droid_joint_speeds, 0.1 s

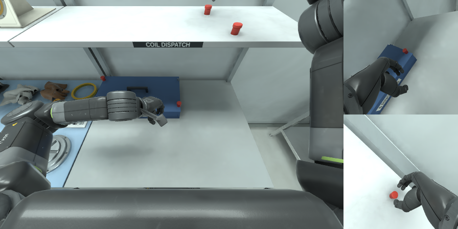R joints 117 14 -75 42 78 -86 18, 646 -135 476, 0 0 -100, 99 17 0, 36, tips 15 21 124, 24 72 125, 7 72 125, -10 40 66, -22 39 59. L joints 67 40 -72 139 43 -90 65, 351 68 147, 0 0 -100, -91 42 -1, 36, tips 15 -21 125, 23 -72 125, 6 -73 125, -10 -40 66, -21 -39 59. Torso joints 297. Base. Head 0 54. Camera 83 0 575, 55 0 -83, 0 -100 0

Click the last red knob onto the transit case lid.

[-0.02, 0.04, 0.00, 0.08, -0.01, 0.00, 0.04, 0.62, 0.000, 0.000, 0.000, 0.000, 0.000, 0.000, 0.000, 0.000, 0.000, 0.000, 0.000, 0.000, 0.000, 0.000, 0.000, 0.00, 0.00, 0.00, 0.00, 0.00, 0.00, 0.00, 0.62, 0.000, 0.000, 0.000, 0.000, 0.000, 0.000, 0.000, 0.000, 0.000, 0.000, 0.000, 0.000, 0.000, 0.000, 0.000, 0.000, 0.000, 0.000, 0.00, 0.00, 0.00]
